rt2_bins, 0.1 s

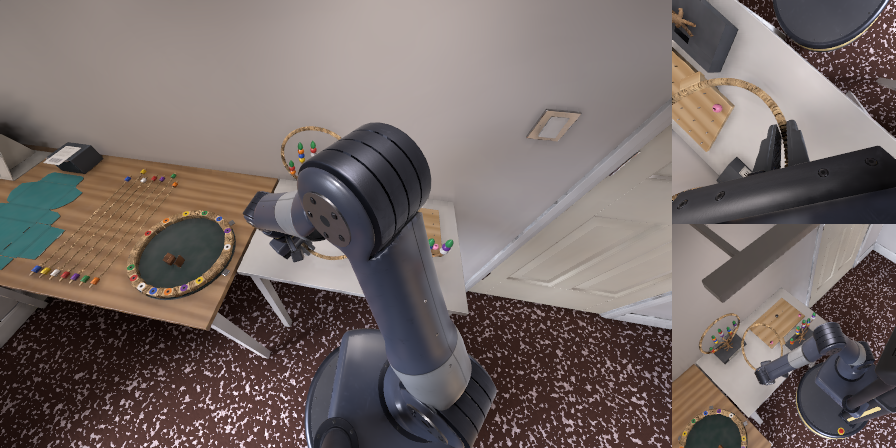R 343 317 110, 20 -29 -94, -79 52 -33, 11. Base. Camera 13 169 714, 58 12 -81, 20 -98 0

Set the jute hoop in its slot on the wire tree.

0 132 117 135 145 114 117 255 128 128 128
